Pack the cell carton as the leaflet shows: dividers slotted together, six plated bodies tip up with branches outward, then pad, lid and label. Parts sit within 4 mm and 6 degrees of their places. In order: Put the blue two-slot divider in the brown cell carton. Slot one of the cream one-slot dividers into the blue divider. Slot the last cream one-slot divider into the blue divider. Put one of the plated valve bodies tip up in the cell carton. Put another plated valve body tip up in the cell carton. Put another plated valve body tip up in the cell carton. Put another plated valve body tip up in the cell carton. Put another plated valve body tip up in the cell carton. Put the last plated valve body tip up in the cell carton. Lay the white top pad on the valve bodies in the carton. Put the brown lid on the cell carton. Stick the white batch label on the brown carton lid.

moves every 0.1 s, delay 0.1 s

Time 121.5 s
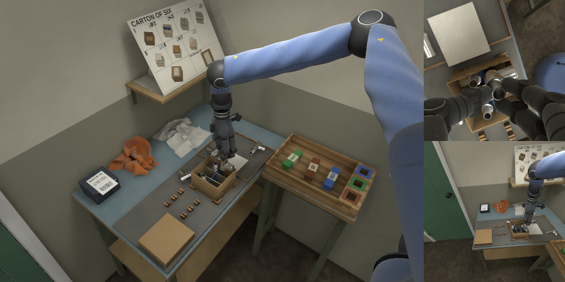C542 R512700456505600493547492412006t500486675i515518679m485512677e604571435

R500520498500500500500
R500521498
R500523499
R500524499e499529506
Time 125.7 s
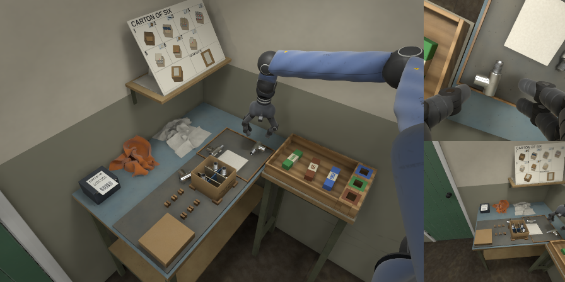C542 R556712503500600507408497540064t500456677i515542678m485542678e638596434

R508534507501513499500e490519504
R503525502501505500500
R501512499
R500501498501500500500
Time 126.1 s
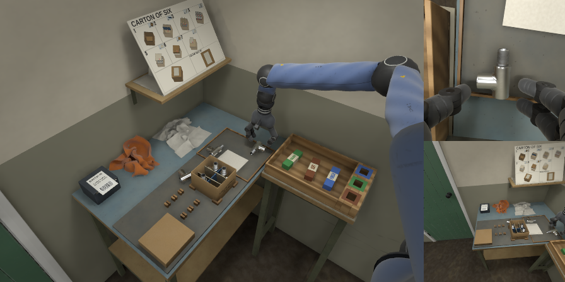C542 R559726507503600507417498556064t500456677i515542678m485542678e635602435

hold
hold
R498505499501498500500t500499500i500501500m500501500
R497511499501496499500
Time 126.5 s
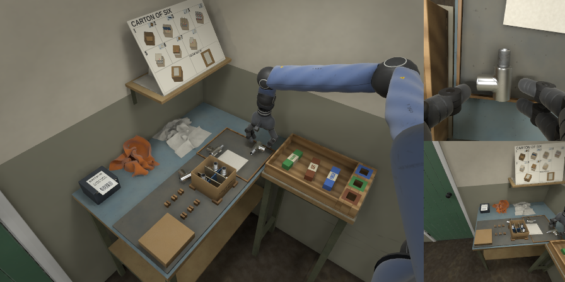C542 R559727507503600508417498556064t500456677i515543678m485542678e635603435

R499515499501497499500
R499516499
R500513498
R500509498
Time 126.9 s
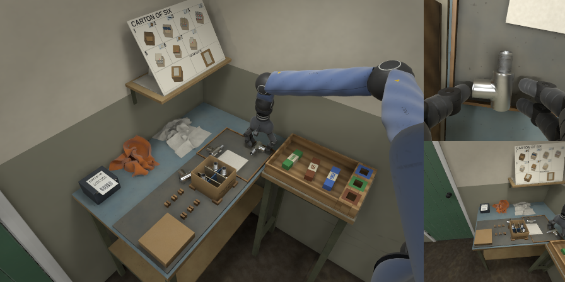C542 R559735507504600509415498553066t500455677i515543678m485543678e633606435

R501506499
R500503499
R500501499
hold
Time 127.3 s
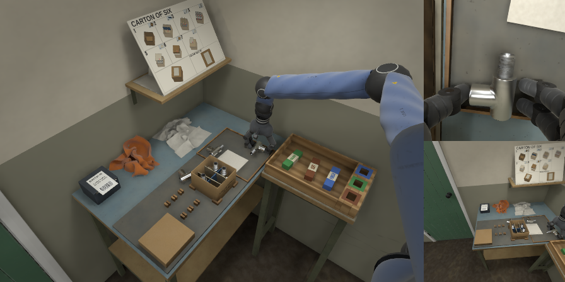C542 R559737507503600509415498553066t500455677i515543678m485543678e633607435

hold
hold
R500500498t500505500i500496501m500496500
Rt500512500i500488500m500488500
Rt500512500m500488500
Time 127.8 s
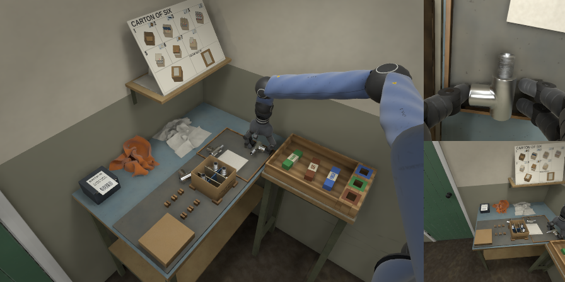C542 R559737507503600509415498553063t500456677i515542678m485541678e633607435

R501500498i500488500m500487500
Rt500499499i500488499m500500499
Rt500510498i500495499m500493498
Rt500519495i500490497m500487496
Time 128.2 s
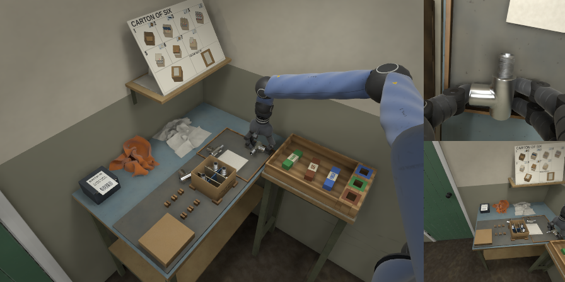C542 R558737507503600509415498553053t500459677i515535679m485535679e633607435

Rt500526493i500486496m500483496
R501496498i500484496m500482495
R499490499498501501500i500483496m500481495
R491483501491507506500
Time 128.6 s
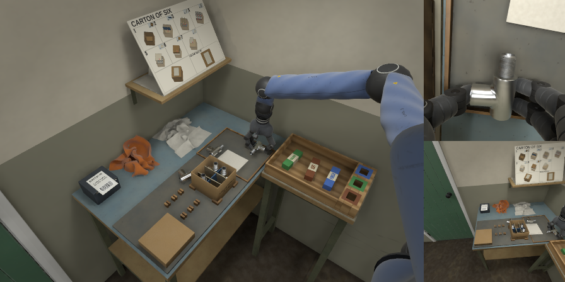C542 R559737507503600509415498553049t500464676i515536678m485535678e634607435

R484479501484515511500e481502504
R480482502482518515500
R479487502482518517500
R481493501483519519500
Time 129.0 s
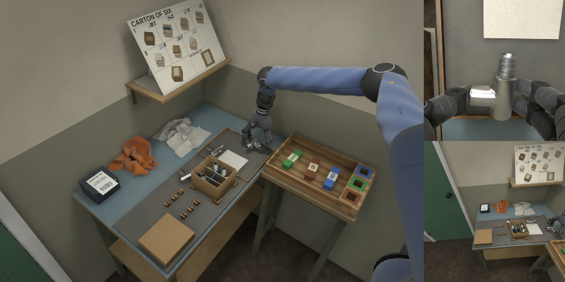C542 R551730508484598487429498570049t500464676i515536678m485535678e629610436

R481495501484519520500
R482497500486518521500
R481498500488518522500
R484500499490517521500e523532491
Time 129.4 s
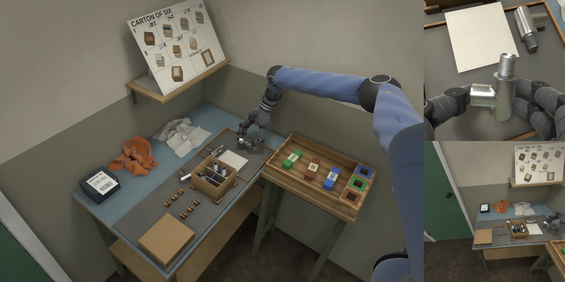C542 R542729508452584475452499588049t500464676i515536678m485535678e635622434

R487500499492515519500e525530487
R486500499494514519500e527532486
R486502498495514520500e530533483
R486503498496515520500e531533481
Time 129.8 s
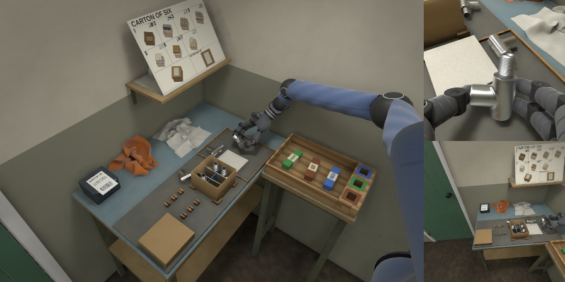C542 R535729508429567478470500595049t500464676i515536678m485535678e644631430

R487504498497514519500e526534481
R489506497498511516500
R493505498500508511500
hold
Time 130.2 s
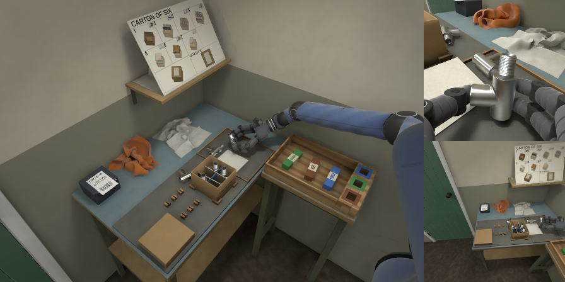C542 R528732508411544490489500599049t500464676i515536678m485535678e657645421

hold
R499497498500501502500
hold
hold
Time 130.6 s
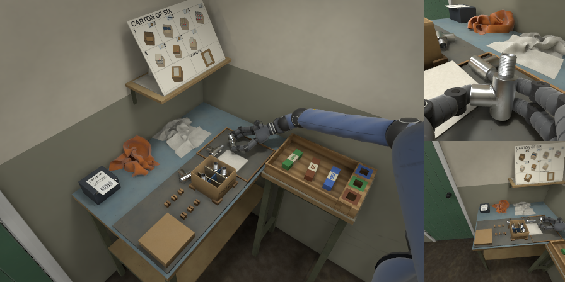C542 R528732509409541493492500600049t500464676i515536678m485535678e658647420

R500498498t500517496i500486497m500484496
R500501498t500515497i500488497m500486497
R499502499t500513497i500489497m500488497
R499503499t500511498i500491498m500489498
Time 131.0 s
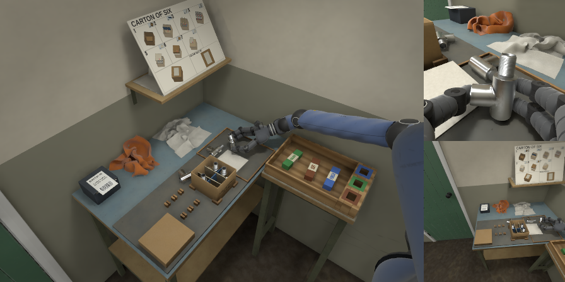C542 R528733509409540493492500600050t500463676i515536678m485535678e657647420

R500497498t500511498m500490498
R500497498t500510498i500492499
Ri500492498
hold
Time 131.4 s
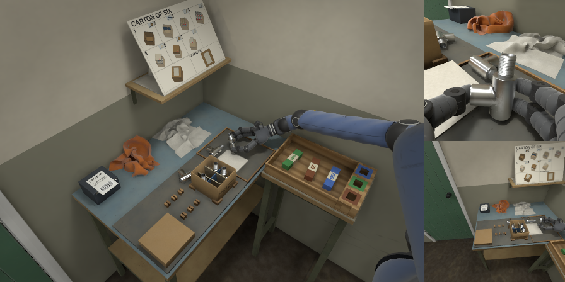C542 R528733509409540493492500600050t500463677i515536678m485535678e657648420

hold
hold
R502499499
R504500499t500509498
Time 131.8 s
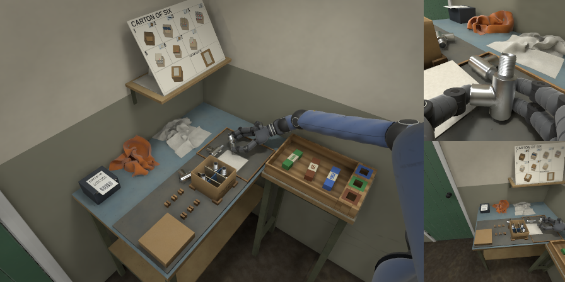C542 R528733509409540493492500600050t500463677i515536678m485535678e657647420

R505501499i500493499m500491498
R506502499
R506503499
R505502499
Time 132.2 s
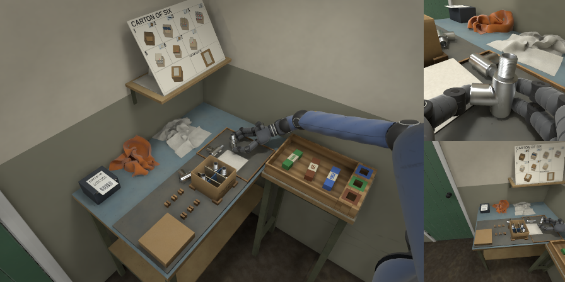C542 R530734509409540493492499600050t500463676i515535678m485535678e658648419

R502501499500500499500t500508499i500494499
hold
hold
Rt500504499i500497499m500496499
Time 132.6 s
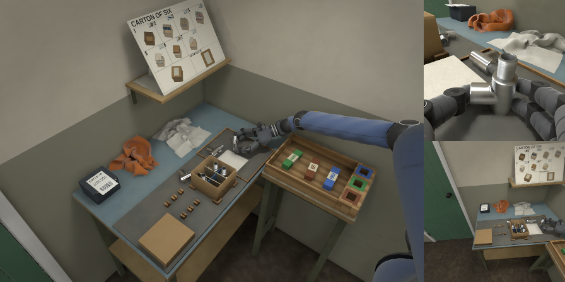C542 R531735509409540493492500600050t500463677i515535678m485535678e658648420

R500501499t500500499i500499500m500500501
Rt500499500i500502500m500502500
R500499498t500498500i500503500m500503500
Rt500497500i500505500m500504499
R500498499t500493500i500508500m500509500
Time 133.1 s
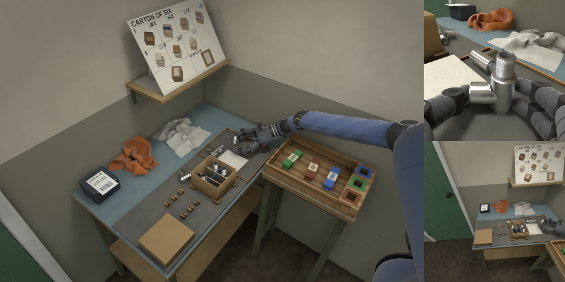C542 R531735509409541493492500600055t500460677i515537678m485537679e658648419

Rt500492500
Rt500496500m500507500
hold
Rm500501499
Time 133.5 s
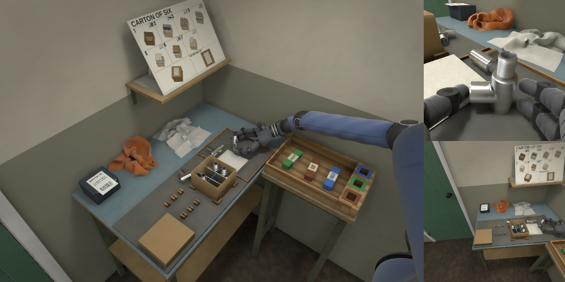C542 R531735509409541493492500600068t500453677i515544678m485544678e658648420

Rm500499500
hold
Rm500499500
R500497498
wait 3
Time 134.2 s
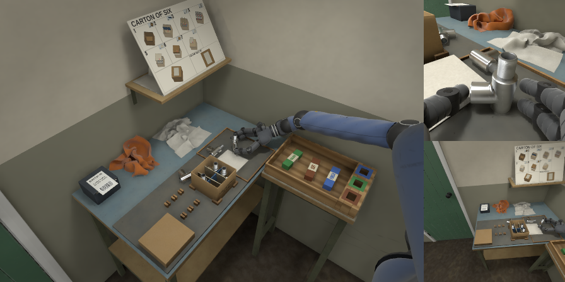C542 R531735509409541493492500600069t500453677i515544678m485544678e658648419

R500492499
R500484499
R499475503
R498470507500500499500
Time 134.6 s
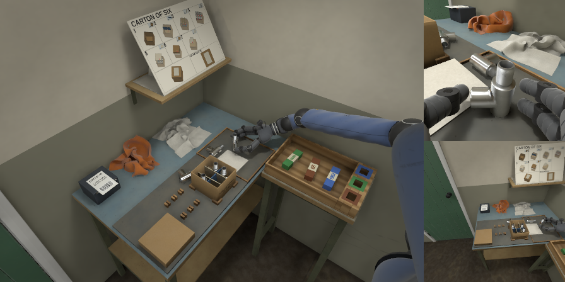C542 R531729509409541493492500600069t500453677i515544678m485544678e660645419

R498473507500500491500
R498479503501499483500
R498481500502499479500
R498484498502499477500
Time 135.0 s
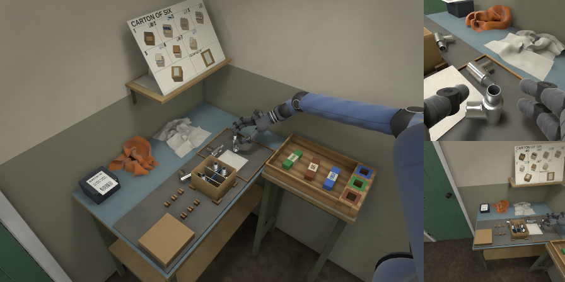C542 R531721512417555493492500600069t500453677i515544678m485544678e659637422

R498487498502494478500
R497490499503487481500
R495492500504481484500
R495494499505475485500
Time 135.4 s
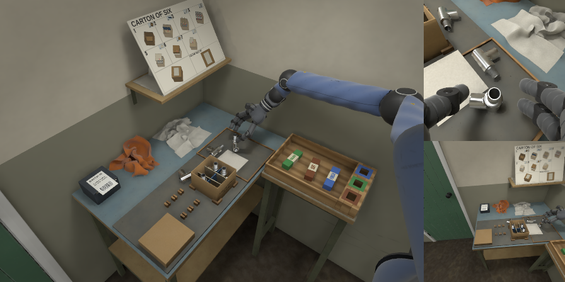C542 R531718512437577488479499598068t500453677i515544678m485544678e648625429

R495495499505471486500
R494494499507468487500
R493493498509466488500e413469513
R494493497510466489500
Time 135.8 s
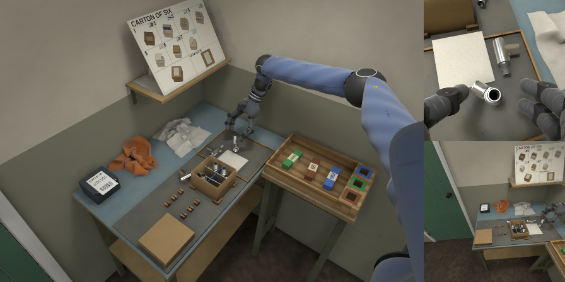C542 R529717512461588473439497579068t500453677i515544678m485544678e619613438

R495493498512466490500
R495495497513466492500
R496496496513466493500
R496497496514466495500
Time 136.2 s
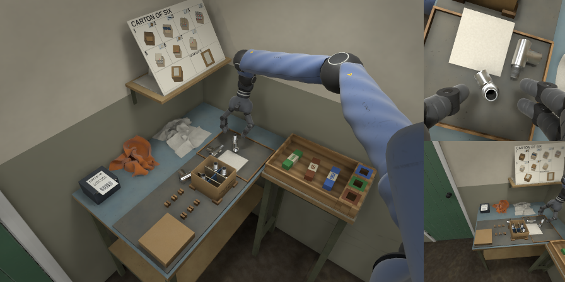C542 R528716511488597478405495531068t500453677i515544678m485544678e596598439

R495497496514467498500
R497497496514467500500
R497497496513466502500e518493499
R496496496509466502500e510501500
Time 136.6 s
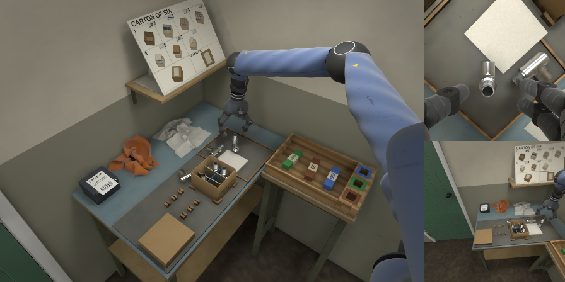C542 R526715511495600495403494478068t500453677i515544678m485544678e602591439

R496497497504466501500
R496497498501465501500e487503501
R496496498500464501500e486504501
R497496498500464500500e483504501
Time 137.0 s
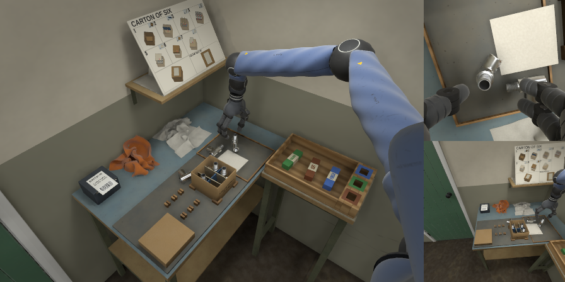C542 R525714510495600495429493430068t500453677i515544678m485544678e601590439

R497496498500465500500t500505500i500495500m500495500e482506501
R497497497500465500500t500512500i500488500m500488500
R496497497500464500500t500512500i500488500m500488500
R496496498500464500500t500512500i500488500m500488500e482503500
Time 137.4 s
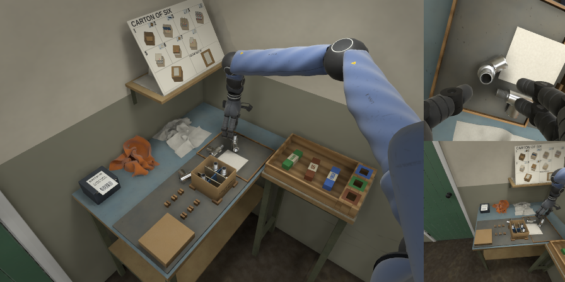C542 R523714510498600494477493403050t500463677i515535678m485535678e595588438

R496496498500465500500t500508500i500493500e484505500
R497497498500465500500t500506499i500496499m500496499e484500499
R496496498501466500500t500503500i500497500m500497500e485503500
R497496497501473500500t500503499e489504500
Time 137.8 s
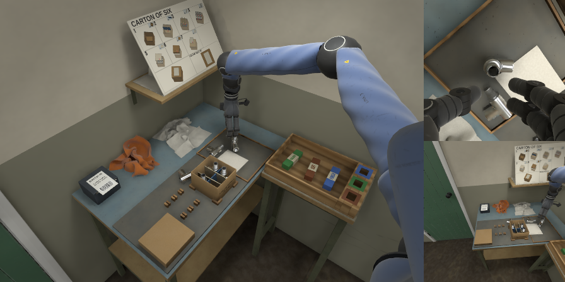C542 R522713510501600494524493403035t500471676i515528678m485528678e592588438

R499498497500481500500t500510497i500493498m500492498e488503500
R499497498500490500500t500501500i500499500m500499500
R500498499t500507499i500494499m500494499
Rt500497502i500500501m500500501
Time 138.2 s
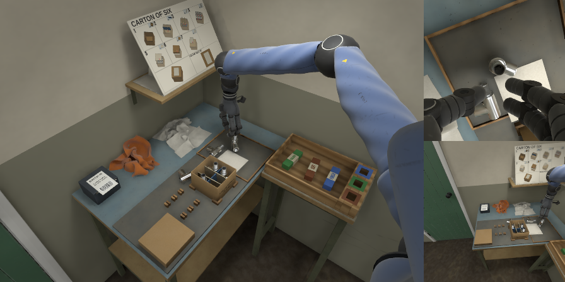C542 R521713510502600494547494412025t500476675i515524677m485524677e590587438

Rt500504499i500496499m500496499
R501499499t500497501i500502501m500502501
R506501501500501499500
R512503503i500502501m500502501
R515505505500501500500t500498501
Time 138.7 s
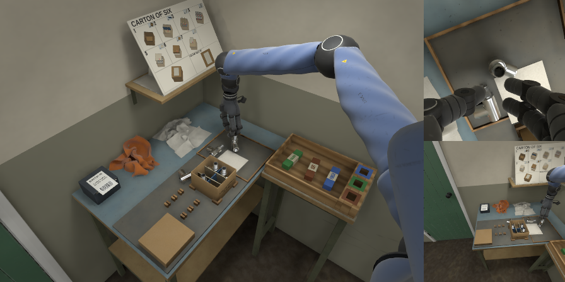C542 R523714510503600494546493412025t500476676i515524678m485524678e591588438

R515506505500502500500
R510508502
R503509499
R499508498
